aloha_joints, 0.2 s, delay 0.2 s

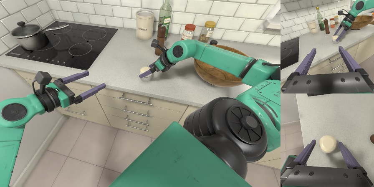R joints 103 113 -111 109 -84 45 -21, 431 -389 965, 62 15 -77, 22 -97 0, 80. L joints 37 22 -40 95 -92 51 -52, 455 -133 1062, 18 -94 -30, -98 -16 -9, 80. Torso joints 771. Camera 107 -52 1394, 44 -40 -80, -67 -74 0
[0.652, 0.376, -0.707, 1.657, -1.609, 0.898, -0.902, 1.00, 1.796, 1.967, -1.938, 1.908, -1.468, 0.785, -0.370, 1.00, 0.771]

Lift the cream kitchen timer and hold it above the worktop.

[0.653, 0.375, -0.707, 1.656, -1.609, 0.899, -0.902, 1.00, 1.792, 1.967, -1.932, 1.914, -1.482, 0.785, -0.360, 0.52, 0.771]
